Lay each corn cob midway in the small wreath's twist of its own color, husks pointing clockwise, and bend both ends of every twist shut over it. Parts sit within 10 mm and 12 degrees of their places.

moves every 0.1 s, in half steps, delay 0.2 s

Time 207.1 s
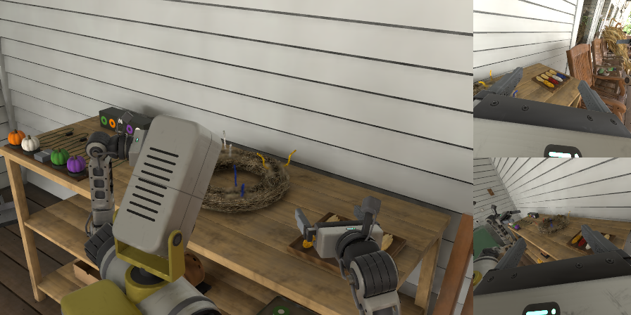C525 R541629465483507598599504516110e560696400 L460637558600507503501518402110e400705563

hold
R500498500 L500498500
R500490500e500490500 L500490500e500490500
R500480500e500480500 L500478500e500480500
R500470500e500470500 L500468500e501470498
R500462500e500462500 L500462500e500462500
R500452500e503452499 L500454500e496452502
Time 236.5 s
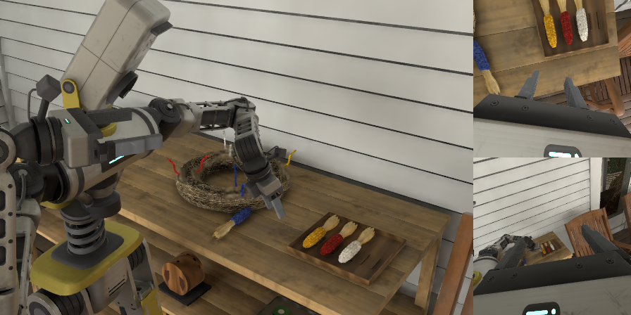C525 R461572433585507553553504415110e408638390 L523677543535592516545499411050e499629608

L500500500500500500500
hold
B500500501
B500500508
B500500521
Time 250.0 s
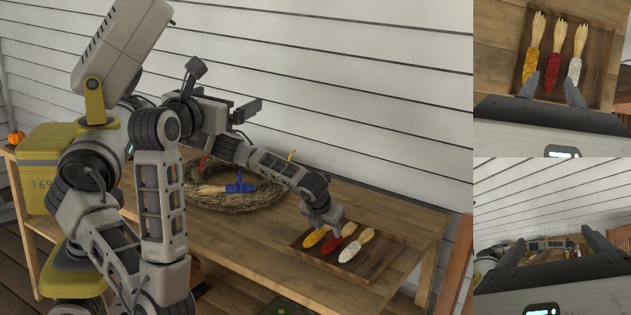C525 R494572468549507587587504451110e468638405 L562698552531587539578500437050e490643578

hold
L500524500
L499546497
L499554497e498510485
L499548497e500506486
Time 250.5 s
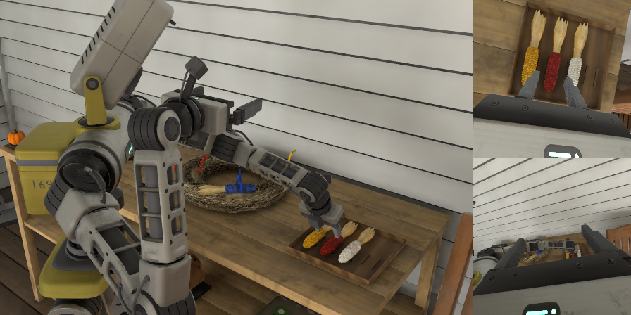C525 R494572468549507587587504451110e468638405 L562701552531587539578500437050e490645576

L501536498
L501526498
L500516500
L500510500
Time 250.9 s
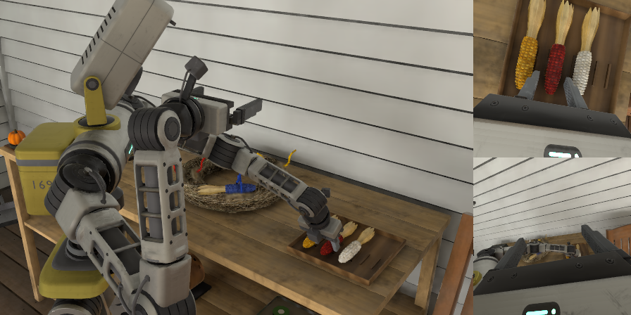C525 R494572468549507587587504451110e468638405 L562710552531587539578501437050e489646574

L500504500
hold
L500500500500500500470
hold
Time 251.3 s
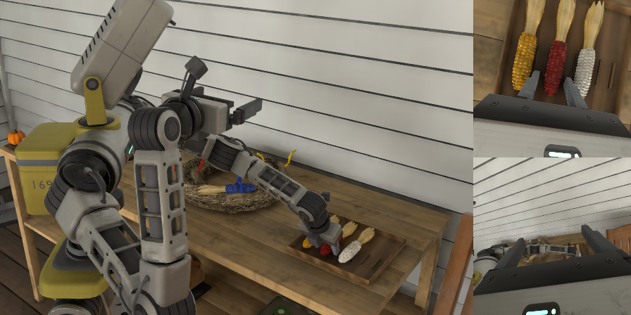C525 R494572468549507587587504451110e468638405 L562712552531587539578500437050e489647573

hold
hold
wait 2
L500474500
L500444500
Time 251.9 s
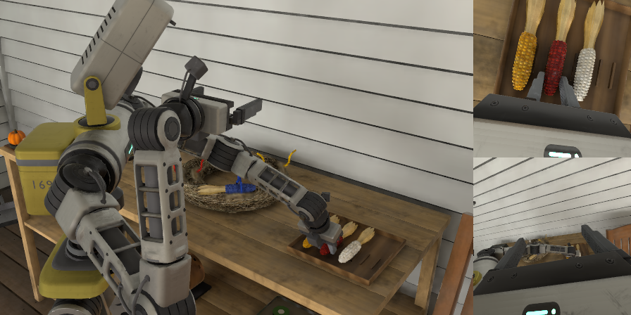C525 R494572468549507587587504451110e468638405 L562712552531587539578500437031e489647573

L499414502498498499500
L494398506498498496500
L483392515496496495500
L469400530495494492500
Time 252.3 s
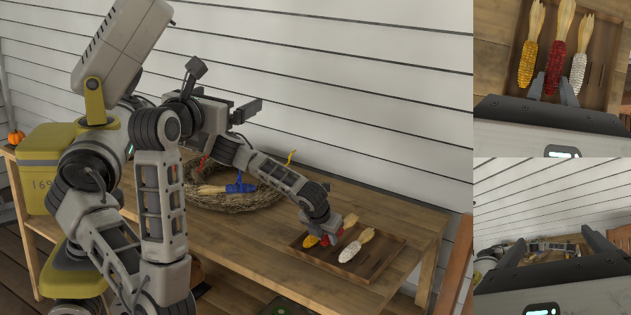C525 R494572468549507587587504451110e468638405 L562699552532587538578499438031e491641580

L451420547494492491500
L436442561492492490500e470476604
L422468571494490491500e459478606
L417486575495488492500e447492599
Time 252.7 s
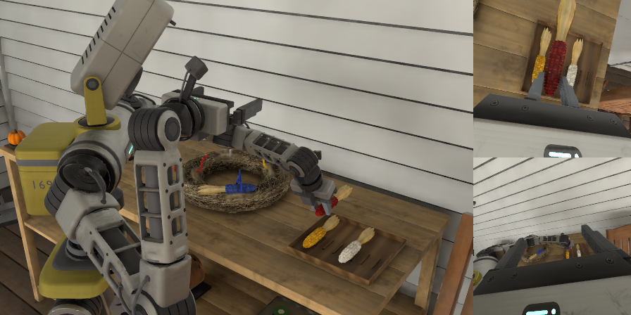C525 R494572468549507587587504451110e468638405 L555681557535586536580493440031e489637592

L414500576496488495500
L413502578497486498500
L413502578498484499500
L413502578500484500500
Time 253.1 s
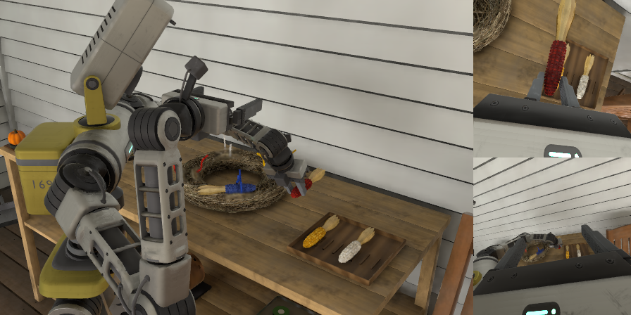C525 R494572468549507587587504451110e467638405 L536676575538586535584485448031e475635618

L412502579502484501500
L412502579502482504500
L412502579501480506500
L412502579503480507500
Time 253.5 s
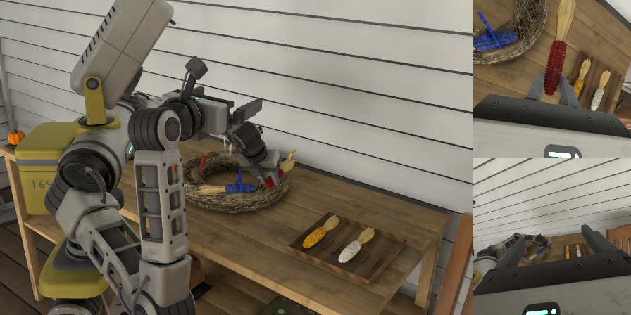C525 R494572468549507587587504451110e467638405 L518676591534585539589484458031e459632632

L410500578503478507500
L412500577502478508500
L412500577502478508500
L410500578502476508500
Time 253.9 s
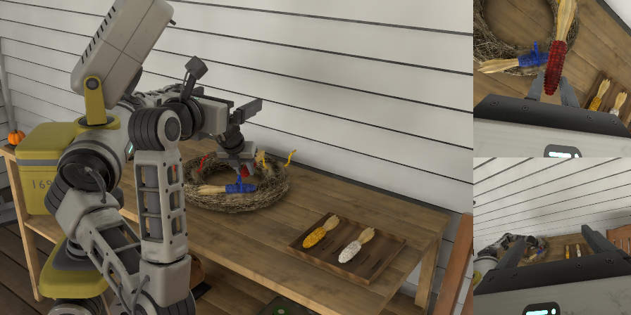C525 R494572468549507587587504451110e467638405 L502677606525586544595488470031e445627640

L410500578502474508500
L412500577502474508500
L412502577502474508500
L410506576500472507500
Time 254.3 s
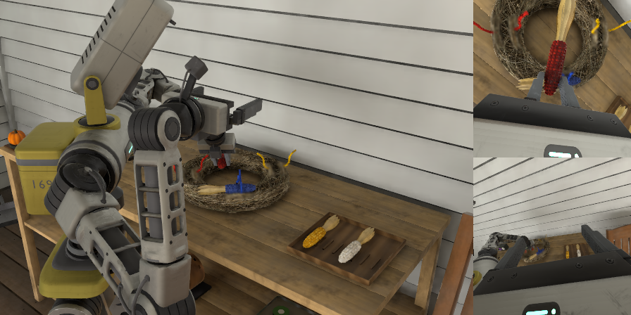C525 R494572468549507587587504451110e467638405 L481677625510587549599494489031e420611644

L414510573501472506500e423448480
L419514569500476504500e432458476
L436514557501486503500
L455510538502494501500
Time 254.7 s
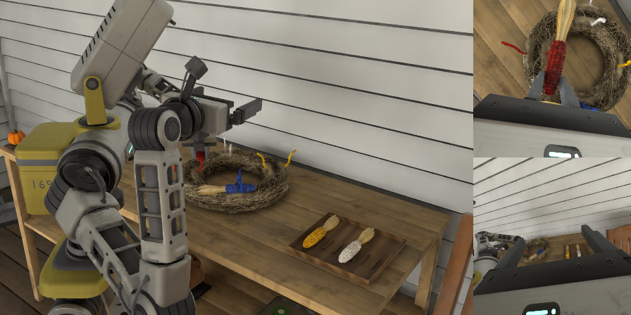C525 R494572468549507587587504451110e468638405 L464678639498587550600499506031e406602642

L477506518
L494504506
hold
L500502500
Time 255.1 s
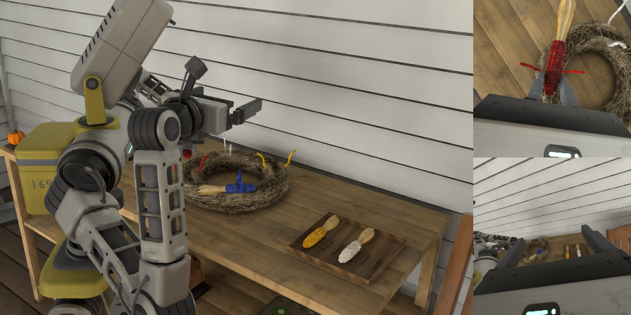C525 R494572468549507587587504451110e467638405 L454681647494587550599500513031e398596638

hold
L500500500
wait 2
L501526498
L502552497
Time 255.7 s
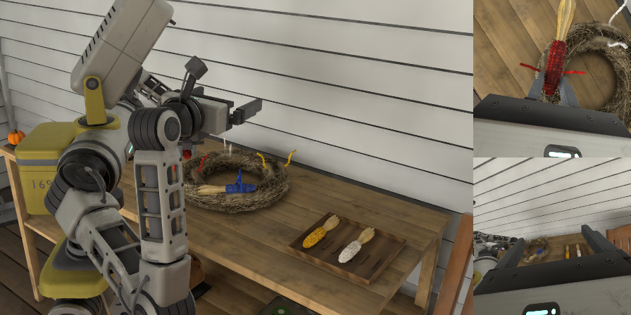C525 R494572468549507587587504451110e467638405 L454681647493587550599500513031e398596638

L502568497
L501566498
L501550498
L500532500
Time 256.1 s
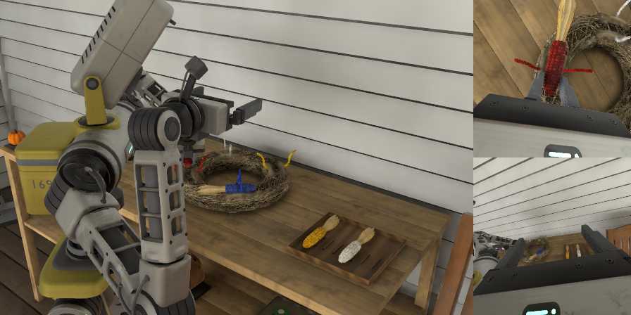C525 R494572468549507587587504451110e467638405 L454692647493587550599500513031e406601641

L500518500
L500512500500500500540
L500506500500500500540
L500500500500498500540
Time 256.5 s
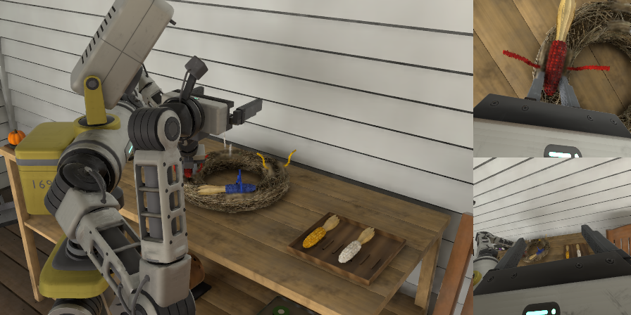C525 R494572468549507587587504451110e467638405 L454698647493587550599500513031e408603642

L500498500500500500540
L500500500500500500538
hold
L500500500
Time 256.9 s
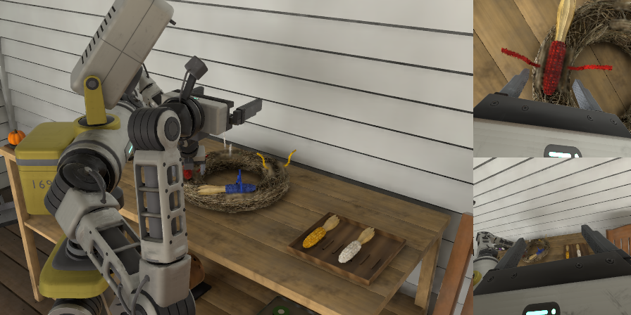C525 R494572468549507587587504451110e467638405 L454699647493587550599500514101e409604642

hold
hold
L498500515500494500500
L495498530500486500500
L494498532500484500500
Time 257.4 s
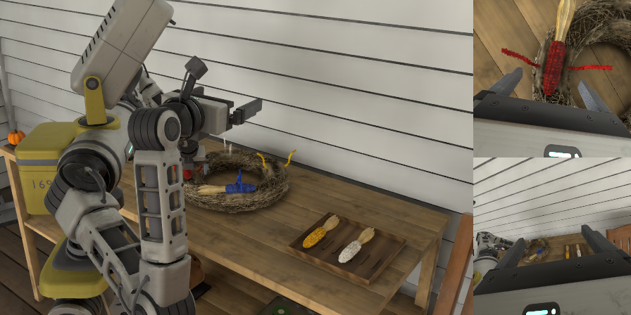C525 R494572468549507587587504451110e467638405 L454699647493587550599500514110e409604642

L496498526500488500500
L497498517500494500500
L499500509
L500500504
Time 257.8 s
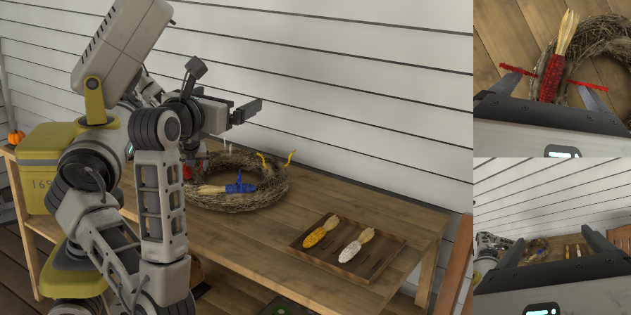C525 R494572468549507587587504451110e467638405 L453699653488587548597500524110e408603642

hold
hold
L500500500500500500460
L500500500500500500460
L500500500500500500460
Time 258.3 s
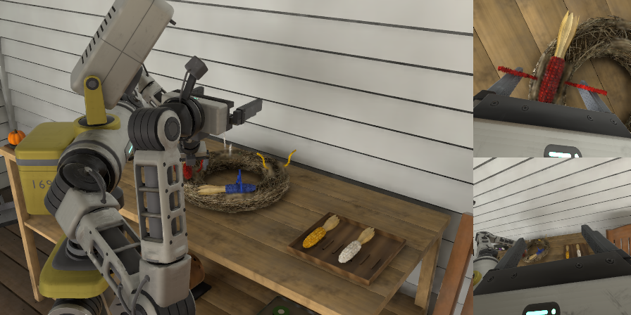C525 R494572468549507587587504451110e467638405 L453699654488587549597500524110e408603642

L496504500500500500490
L497506501499500502490
L498502499499498502485
hold
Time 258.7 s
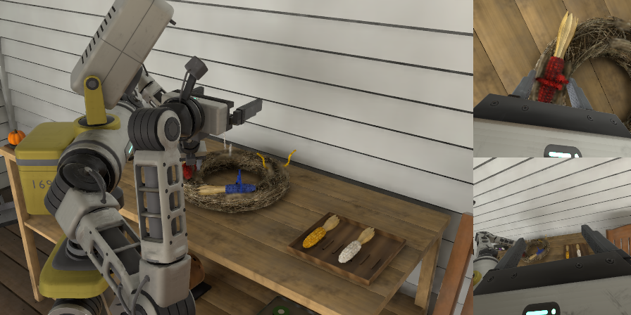C525 R494572468549507587587504451110e467638405 L453698654488586549597500523059e408603642

hold
hold
L500502500500500500494
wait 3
L500502500500500500529
hold
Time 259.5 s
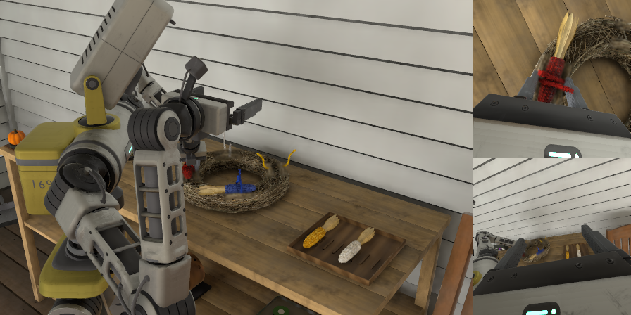C525 R494572468549507587587504451110e467638405 L453698654488586549597500524051e408603642

L500500500
hold
L500486496
L502462489
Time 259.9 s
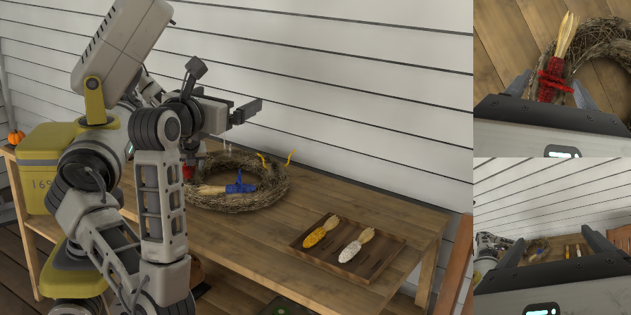C525 R494572468549507587587504451110e467638405 L453699654488586549597500524080e408603642

L509432482
L515412472498500499500e465484488
L536414461499504497500
L565436456499510494500
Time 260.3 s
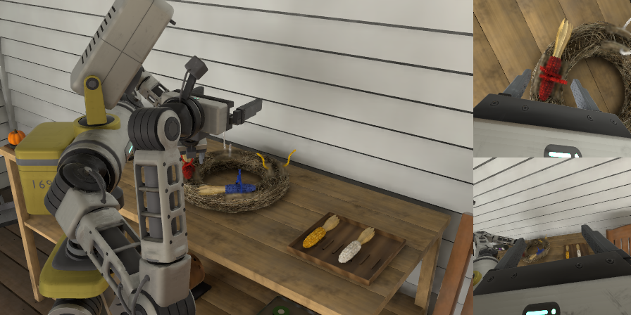C525 R494572468549507587587504451110e467638405 L455686650488587549597500524080e403599640

L592464452500516493500
L606484451499518490500
L611494452499518487492
L609496451497518486500
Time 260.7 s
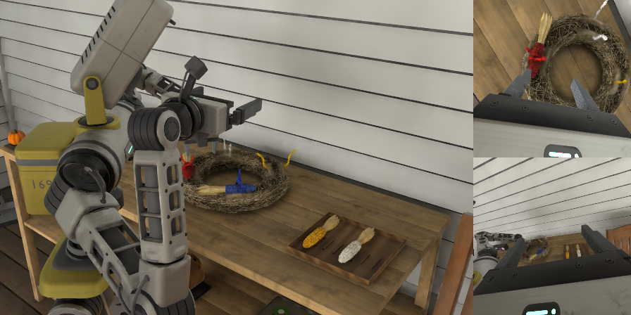C525 R494572468549507587587504451110e467638405 L469677641496587549599496516080e407603642

L608498452497518489492
L608498452496518491500
L608500452497518493494
L606500451498518496500
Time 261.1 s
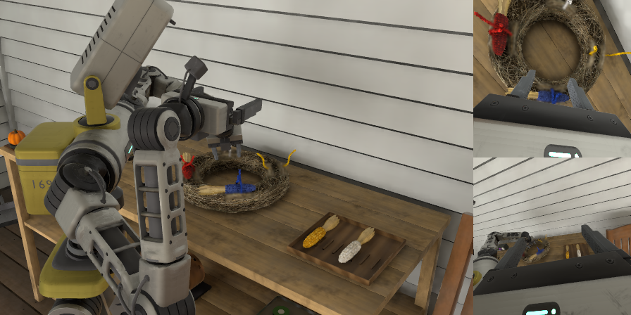C525 R494572468549507587587504451110e467638405 L492676631510588547599488503065e425615644

L606500451500518500493
L604502452501518503500e597536462
L604502452503518507500e598528453
L603502454505518510500e600522442
